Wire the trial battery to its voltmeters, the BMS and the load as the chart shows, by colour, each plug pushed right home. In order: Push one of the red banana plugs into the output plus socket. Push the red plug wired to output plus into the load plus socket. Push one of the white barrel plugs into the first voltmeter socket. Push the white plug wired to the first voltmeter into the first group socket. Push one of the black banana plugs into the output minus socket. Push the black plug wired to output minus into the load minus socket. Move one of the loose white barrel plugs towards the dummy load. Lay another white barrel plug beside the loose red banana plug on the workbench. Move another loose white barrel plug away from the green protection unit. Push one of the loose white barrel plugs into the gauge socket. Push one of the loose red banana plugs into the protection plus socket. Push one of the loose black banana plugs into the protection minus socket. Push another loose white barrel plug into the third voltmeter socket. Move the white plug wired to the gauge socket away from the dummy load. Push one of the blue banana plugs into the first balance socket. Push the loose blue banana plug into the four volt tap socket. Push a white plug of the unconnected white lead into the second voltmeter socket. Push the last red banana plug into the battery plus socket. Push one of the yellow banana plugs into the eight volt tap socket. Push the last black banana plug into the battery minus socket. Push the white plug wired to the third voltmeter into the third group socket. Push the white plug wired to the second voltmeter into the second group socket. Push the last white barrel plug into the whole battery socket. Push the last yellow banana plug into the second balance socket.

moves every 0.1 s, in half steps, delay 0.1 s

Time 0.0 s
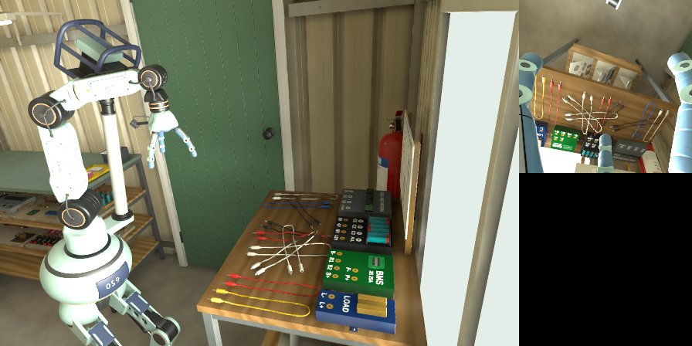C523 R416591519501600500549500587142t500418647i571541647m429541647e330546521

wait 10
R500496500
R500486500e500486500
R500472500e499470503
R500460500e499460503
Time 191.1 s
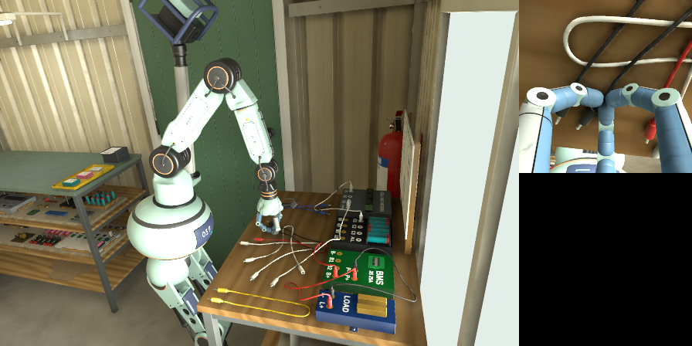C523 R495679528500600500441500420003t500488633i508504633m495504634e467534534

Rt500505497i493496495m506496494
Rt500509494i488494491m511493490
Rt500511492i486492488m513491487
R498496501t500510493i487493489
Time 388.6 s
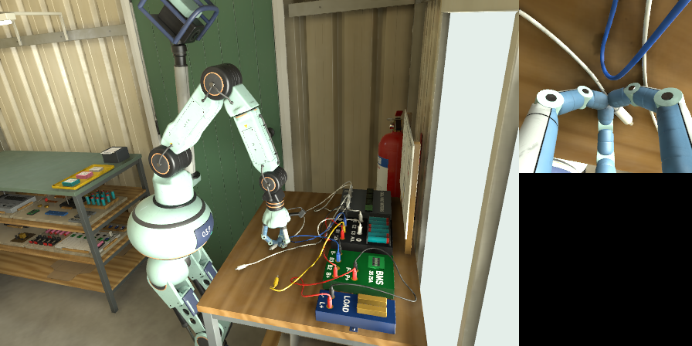C523 R500678506500600500455500411000t500495634i510506633m494503634e466537523

R500466500t500507495i492495494m511493492
R500454500t500506496i493496495m510494493
R500446500
R500440500
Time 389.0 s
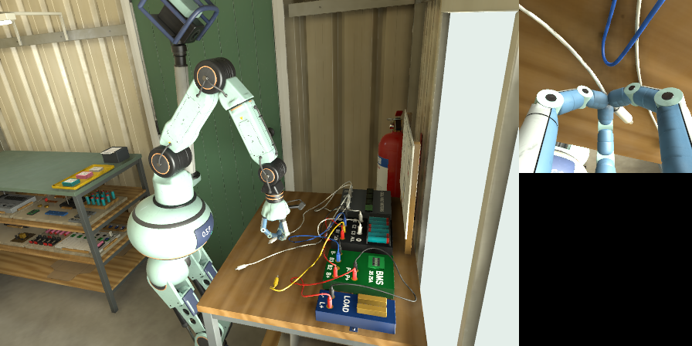C523 R500670506500600500455500411000t500495634i510506633m494503635e462532525

R500440500
R500452500t500507495i492495494m511494492
R502468499t500508494i491495493m512493491
R502484499t500507495i493496495m510494492
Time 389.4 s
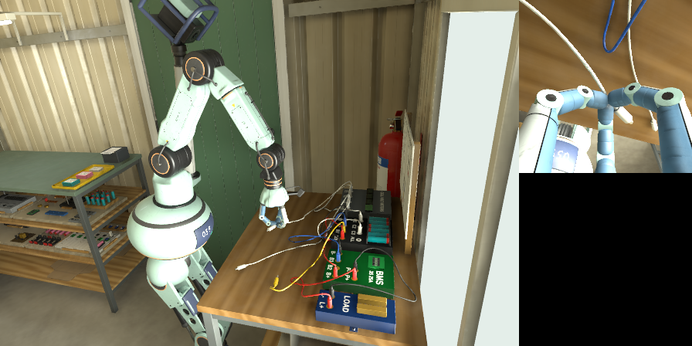C523 R500657506500600500454500411000t500495634i510506633m494503635e452525529

hold
hold
R511482501506500500500
R528466504515498500500
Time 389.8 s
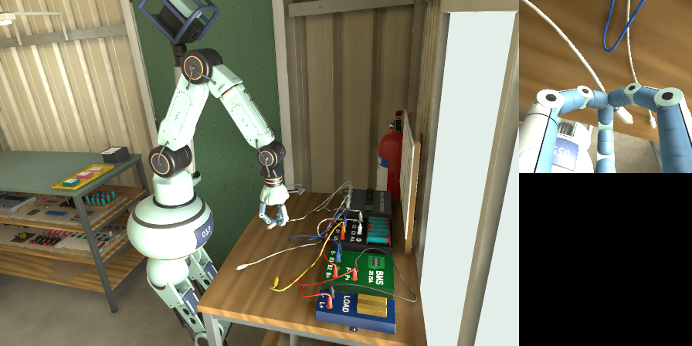C523 R500656506500600500455500411000t500495634i510506633m494503635e452525530

R562460513528492496500
R596460520540486494500t500508494i491495493m511493491
R613470521545482491500i490494493m513493490
R617482522547478484500t500510493i489494492m514492489
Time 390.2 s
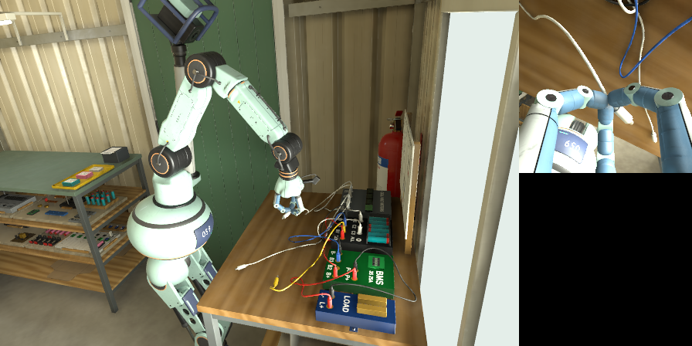C523 R519647511502596527464526411000t500495634i510506633m494503635e459530525

R619490521550476477500t500511492i488493490m515491487
R621498521550474473500t500511491i487492489m516490486
R621508521549472469500t500512491i486492489m517490485
R621516521546472464500t500511491i487493490m516491486
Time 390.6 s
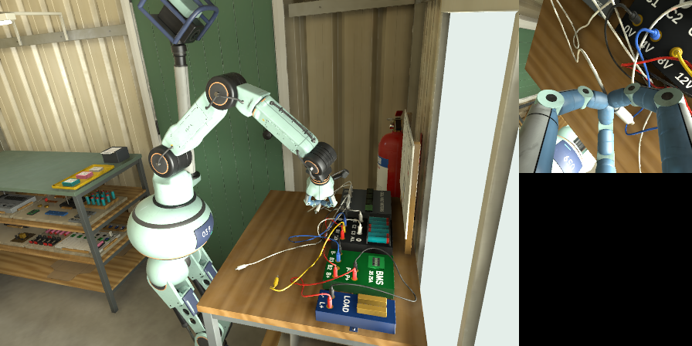C523 R545645517509579560489561421000t500495634i510506633m494504635e475550514

R611526517540474459500t500508494i491495493m512493490
R596534513534476459500t500505496i494497496m508495494
R575538507521484467500i495497496
R553540503510492476500i494496496m509494493
